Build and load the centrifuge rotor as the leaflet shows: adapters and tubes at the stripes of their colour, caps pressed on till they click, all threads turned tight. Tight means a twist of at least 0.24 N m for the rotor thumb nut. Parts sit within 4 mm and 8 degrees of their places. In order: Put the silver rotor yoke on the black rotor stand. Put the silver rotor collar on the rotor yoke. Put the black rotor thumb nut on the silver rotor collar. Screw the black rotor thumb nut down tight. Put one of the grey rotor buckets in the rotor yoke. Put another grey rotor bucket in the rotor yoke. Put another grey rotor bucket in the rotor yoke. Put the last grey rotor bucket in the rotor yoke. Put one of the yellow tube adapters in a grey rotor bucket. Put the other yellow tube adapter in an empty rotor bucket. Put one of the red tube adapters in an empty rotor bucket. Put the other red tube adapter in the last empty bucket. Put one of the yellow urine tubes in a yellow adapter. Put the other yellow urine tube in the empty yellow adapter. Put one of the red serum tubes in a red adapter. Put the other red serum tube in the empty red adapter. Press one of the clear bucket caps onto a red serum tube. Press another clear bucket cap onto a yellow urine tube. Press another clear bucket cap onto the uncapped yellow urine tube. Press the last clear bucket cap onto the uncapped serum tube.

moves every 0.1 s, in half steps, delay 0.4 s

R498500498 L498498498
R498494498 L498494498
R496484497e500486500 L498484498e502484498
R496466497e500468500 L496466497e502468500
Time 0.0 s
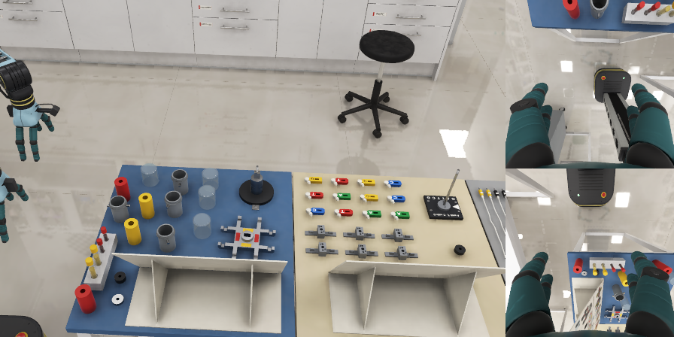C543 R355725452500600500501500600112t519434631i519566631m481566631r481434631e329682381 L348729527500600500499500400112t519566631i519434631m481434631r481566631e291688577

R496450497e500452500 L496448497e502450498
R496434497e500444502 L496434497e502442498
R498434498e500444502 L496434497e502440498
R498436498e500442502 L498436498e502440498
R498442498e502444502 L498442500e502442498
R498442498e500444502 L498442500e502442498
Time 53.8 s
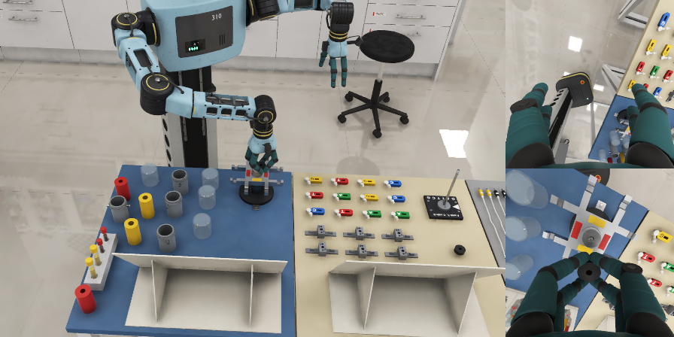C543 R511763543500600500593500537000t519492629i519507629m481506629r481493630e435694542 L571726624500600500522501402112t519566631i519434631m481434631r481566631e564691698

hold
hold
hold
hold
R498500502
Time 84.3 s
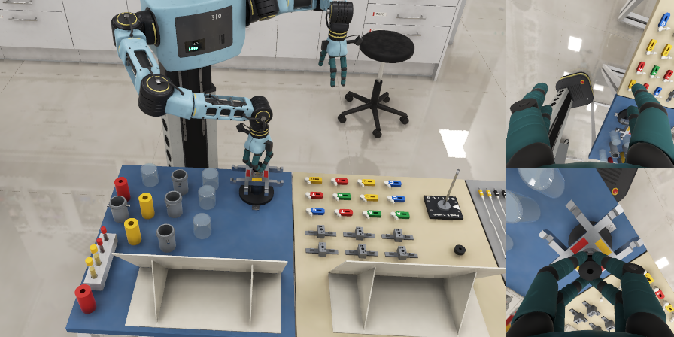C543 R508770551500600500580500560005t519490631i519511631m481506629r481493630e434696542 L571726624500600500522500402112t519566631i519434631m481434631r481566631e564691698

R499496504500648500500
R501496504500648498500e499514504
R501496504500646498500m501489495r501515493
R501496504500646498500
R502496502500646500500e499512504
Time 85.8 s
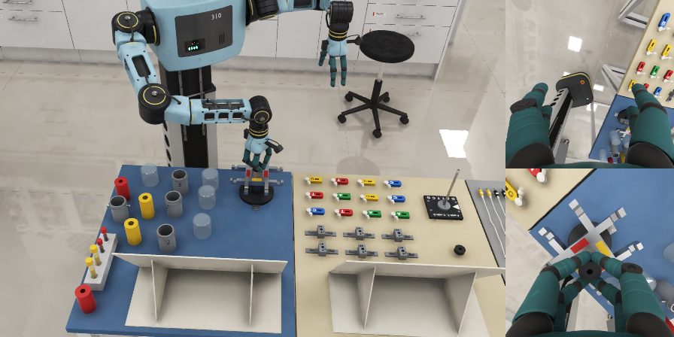C543 R508770551500600500425500434000t520494629i519509631m481506630r481494630e432706544 L571726625500600500522500402112t519566631i519434631m481434631r481566631e564691698

hold
hold
Rt499507497i500485492m500487493r500513493
Rt499499499i500494496m500497497r500503497
Rt499490501i500505499m500508500r500492500
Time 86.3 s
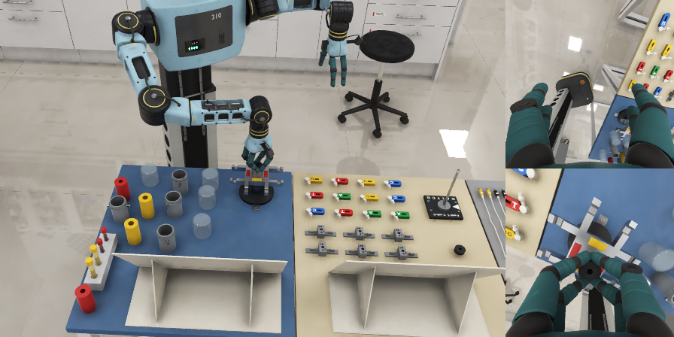C543 R508770551500600500410500456000t520494630i519509631m481507630r481493630e432708545 L571726625500600500522500402112t519566631i519434631m481434631r481566631e564691698

Rt499488501i500509500m500512501r500488501
Rt499487502i500510501m500513502r500487502
Rt499491501i500509501m500511501
Rt499497501i500505501m500507501r500497501
Rt500501500i500501500m500501500
Rt500502500i500499500m500498500r500501500
R498502502i500498500
R498502502500476500500
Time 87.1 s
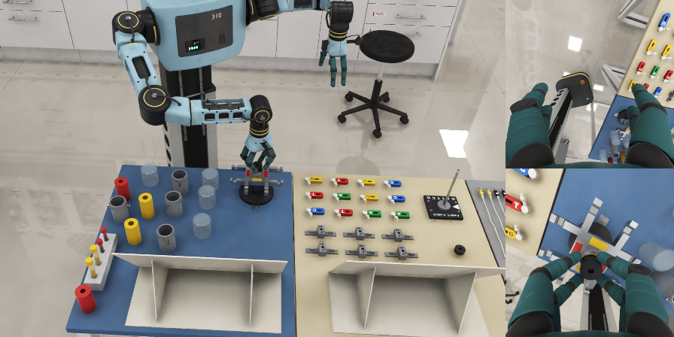C543 R508769551500600500411500455024t519480631i519519631m481520631r481481631e432707545 L571726625500600500522500402112t519566631i519434631m481434631r481566631e564691698

R498502502500432500500e503488496
R498500500500390500500
R498498500500366500500
R496498499500356500500e503478492
R496498501500354498500
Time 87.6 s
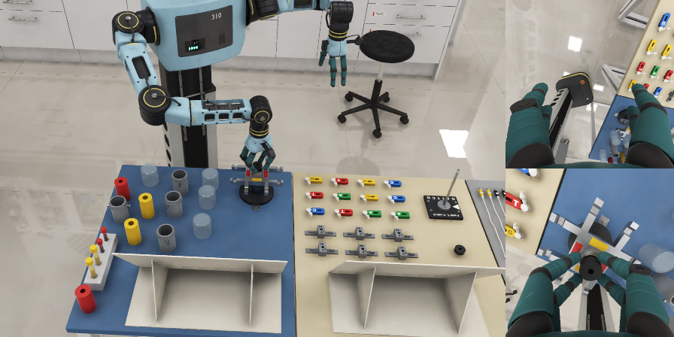C543 R508770551500600500416500445022t519481631i519519631m481519631r481481631e432707545 L571726625500600500522500402112t519566631i519434631m481434631r481566631e564691698

R496500501500352498500
R496498501500352500500e505480495
R498498500500354500500
R498498500500354500500
R498498500500354500500
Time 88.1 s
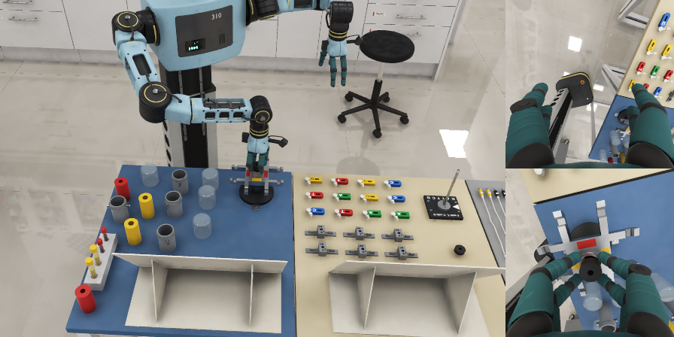C543 R508770551500600500498500400022t519481631i519519631m481519631r481481631e432703543 L571726625500600500522500402112t519566631i519434631m481434631r481566631e564691698

R498500502500352500500e507482497
R498498502500352500500
R498498502500352500500
R498498502500354500500
R498498500500354500500
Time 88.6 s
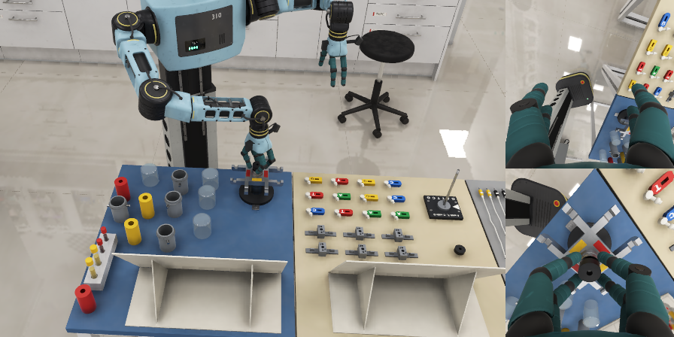C543 R508770551500600500584500446022t519481631i519519631m481519631r481481631e433700542 L571726625500600500522500402112t519566631i519434631m481434631r481566631e564691698

R496500499500352500500e506488499
R496500501500352500500
R498500502500352500500
R498498502498354500500e508486499
R498498502498354500500
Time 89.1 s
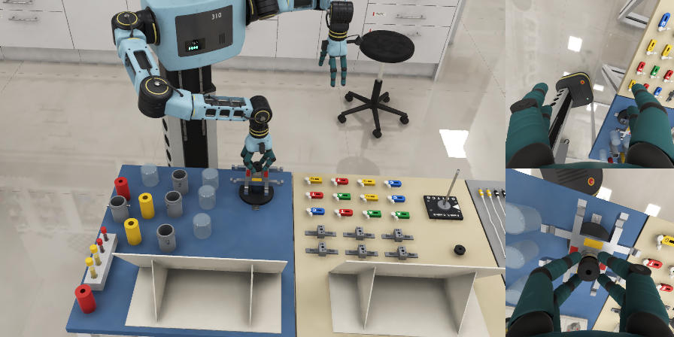C543 R508770551500600500590500544022t519481631i519519631m481519631r481481631e433697542 L571726625500600500522500402112t519566631i519434631m481434631r481566631e564691698

R498498502500352500500
R498498502500352500500
R496498499500352500500e506486499
R496498499500354500500
R496498501500354500500
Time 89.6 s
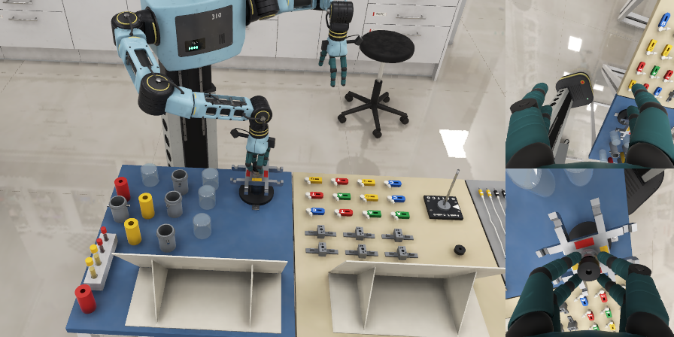C543 R508770551500600500509500600022t519481631i519519631m481519631r481481631e434695542 L571726625500600500522500402112t519566631i519434631m481434631r481566631e564691698

R498498502498354500500
R498500502498352500500
R498500502500376500500e504490501
R498500500500420500500
R498498500
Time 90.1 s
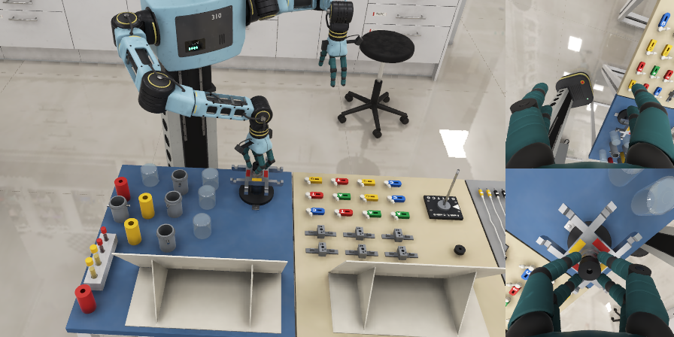C543 R508770551500600500414500552022t519481631i519519631m481519631r481481631e435693541 L571726625500600500522500402112t519566631i519434631m481434631r481566631e564691698

hold
hold
hold
Rt500505500i500495500m500495500r500506500
hold
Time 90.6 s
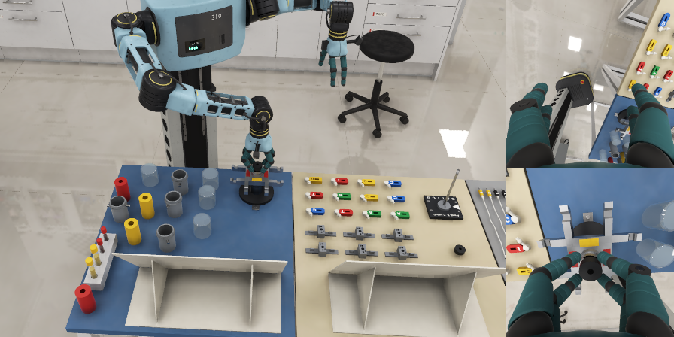C543 R508770551500600500400500509022t519481631i519519631m481519631r481481631e435692541 L571726625500600500522500402112t519566631i519434631m481434631r481566631e564691698

Rt500505500i500495500m500495500r500506500
Rt500505500i500495500m500495500r500506500
Rt500505500i500494500m500495500r500506500
Rt500505500i500499500m500495500r500506500
Rt500501499i500497499m500499499r500502499
Rt500506497i500490496m500492496r500509496
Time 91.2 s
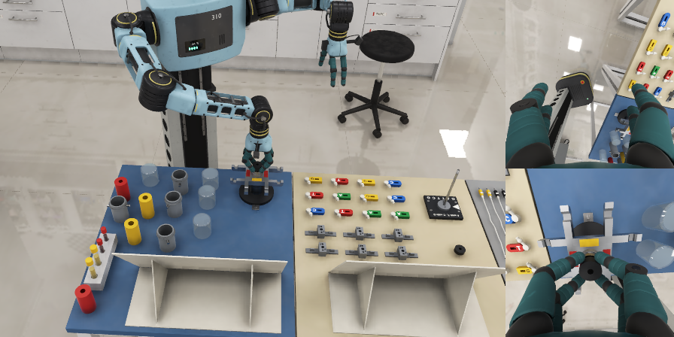C543 R508770551500600500400500509011t519487631i519514631m481514631r481487631e435692541 L571726625500600500522500402112t519566631i519434631m481434631r481566631e564691698

Rt500510495i500483492m500485492r500515492
Rt500509496i500484493m500486494r500513493
R498498502500506500500
R498498502500544500500
R498498502500590498500r500511495
R496498501500624498500
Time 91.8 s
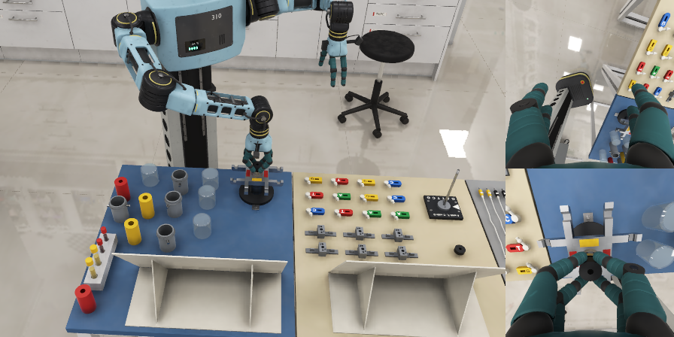C543 R508770551500600500400500509006t519490631i519512631m481511630r481492631e435692541 L571726625500600500522500402112t519566631i519434631m481434631r481566631e564691698

R496498501500640498500t499510496i500484492m500488495r500512494
R496498501500646500500t499511495i500483491m500488494r500514493e500506502
R498496502500648500500t499511495i500483491m500486492r500516491
R498496502500648500500m500486493
R498496502500648500500e502506502
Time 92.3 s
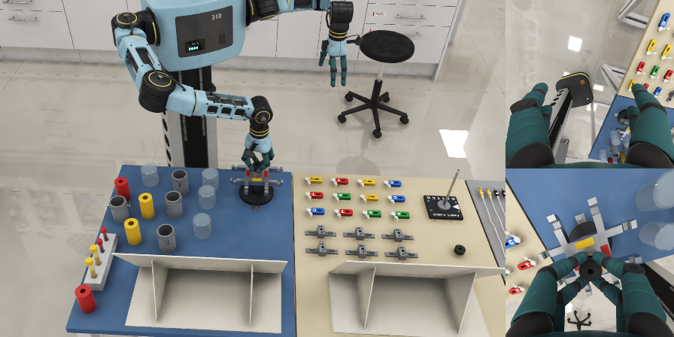C543 R508770551500600500415500553005t519490630i519510631m481508629r481493630e435693541 L571726625500600500522500402112t519566631i519434631m481434631r481566631e564691698

R498496502500648500500r500516492
R498496502500648500500
R498496502500646500500
R498496502500646500500e500508502
R497496504500648500500
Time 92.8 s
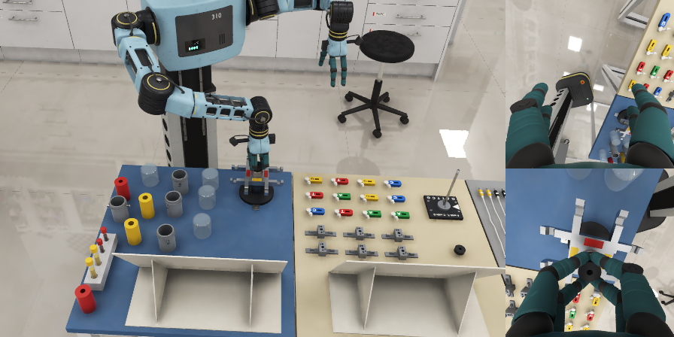C543 R508770551500600500501500600000t519493629i519508630m481507629r481493630e434695542 L571726625500600500522500402112t519566631i519434631m481434631r481566631e564691698

R497496504500648500500
R497496504500648498500e498510502
R497496504500648498500
R497496504500646498500
R497496504500646500500e499514504
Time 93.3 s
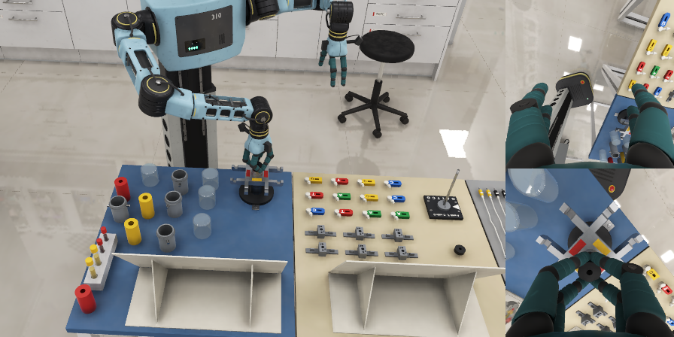C543 R508770551499600500586501551000t520493629i519508630m481507629r481493630e434697542 L571726625500600500522500402112t519566631i519434631m481434631r481566631e564691698

R499494504500646500500
R499494504500648498500e500510502
R499494504500648498500
R499494504500648498500
R499494504500648498500
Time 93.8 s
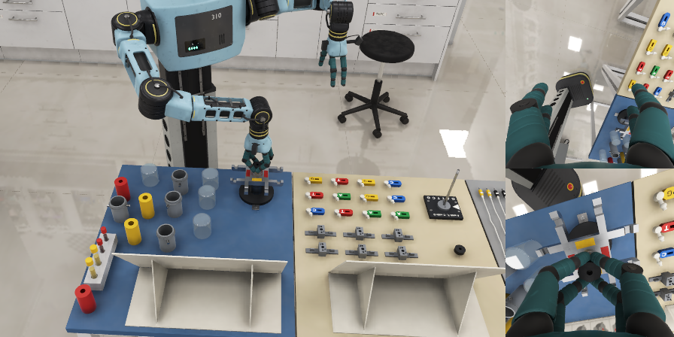C543 R508770551499600500583500445000t520493629i519508630m481507629r481493630e433700543 L571726625500600500522500402112t519566631i519434631m481434631r481566631e564691698

R499494504500648498500e499512504
R500494502500648500500
R500494502500646500500
R500494502498646500500
R500494502498640500500
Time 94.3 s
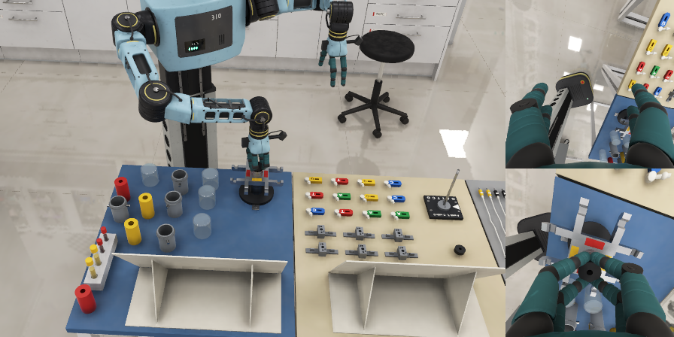C543 R508770551500600500506500400000t520494629i519508630m481507629r481494630e432703543 L571726624500600500522500402112t519566631i519434631m481434631r481566631e564691698

R500494502498602498500
R500494502500558498500
hold
hold
hold
